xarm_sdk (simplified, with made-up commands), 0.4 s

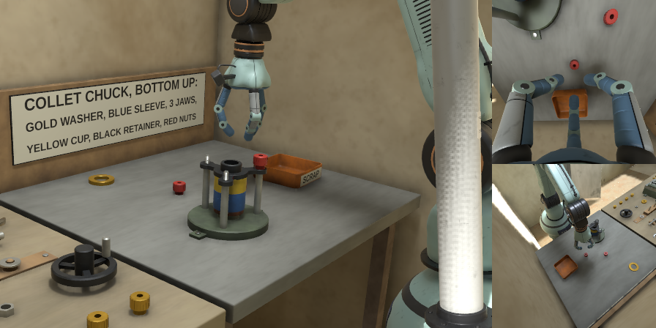R 434 -42 133, 0 0 -100, 86 -52 0, 37, tips 0 -27 146, 23 13 147, -23 13 147. Base. Camera -307 941 434, 57 -77 -29, -79 -61 6
arm.set_servo_cartesian([433.8, -41.6, 133.1, -179.9, -0.3, 58.8])
arm.set_gripper_position(221)
arm.move_thumb(0.0, -26.6, 146.3)
arm.move_index(23.1, 13.0, 146.6)
arm.move_middle(-22.8, 13.3, 146.5)
base.move(0.0, 0.0, 0.0)

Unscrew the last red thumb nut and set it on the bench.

arm.set_servo_cartesian([392.1, -4.9, 169.3, -179.8, 0.0, 11.1])
arm.set_gripper_position(223)
arm.move_thumb(0.0, -27.3, 146.3)
arm.move_index(23.7, 13.7, 146.7)
arm.move_middle(-22.8, 13.4, 146.5)
